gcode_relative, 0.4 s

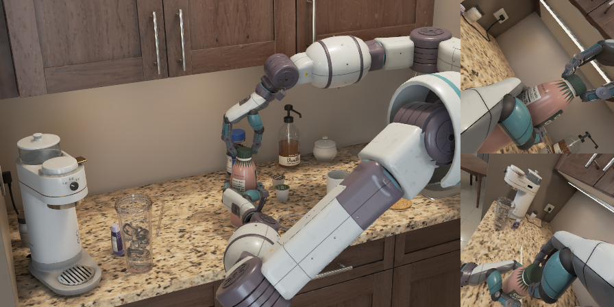R 623 375 243, 2 -1 -100, 44 90 0, 31, tips 20 24 153, 30 80 155, 6 71 153. L 637 350 117, 71 -70 3, -70 -71 -1, 40, tips 20 -30 151, 30 -95 152, 7 -87 153. Camera -915 1001 867, 87 -33 -36, -37 -93 -4

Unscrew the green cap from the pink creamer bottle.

T1 G91 G1 X0.2 Y0.3 Z6.6 A0.1 B-0.1 C1.6 S14.9
T1 M100 (thumb) 0.6 1.8 -1.4
T1 M100 (index) -0.5 -4.0 -1.9
T1 M100 (middle) 0.5 -2.7 0.2
T2 G91 G1 X0.1 Y0.1 Z0.0 A0.2 B0.0 C-0.7 S25.2
